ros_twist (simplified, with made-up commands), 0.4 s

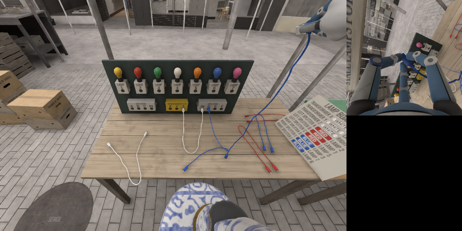R 437 -216 691, 92 -20 -35, -32 16 -93, 13, tips 0 -13 145, 14 6 146, -15 6 146. Base. Head 0 46. Camera 21 151 775, 70 0 -72, 0 -100 0

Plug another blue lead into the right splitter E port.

twist: {linear: {x: 0.014, y: -0.218, z: -0.026}, angular: {x: -0.07, y: 0.24, z: -0.56}}
gripper: {position: 0.000}
thumb: {thumb_x: 0.000, thumb_y: 0.000, thumb_z: 0.000}
index: {index_x: 0.000, index_y: 0.000, index_z: 0.000}
middle: {middle_x: 0.000, middle_y: 0.000, middle_z: 0.000}
cmd_vel: {linear: {x: 0.000, y: 0.000}, angular: {z: 0.000}}
head: {pan: 0.00, tilt: 0.00}
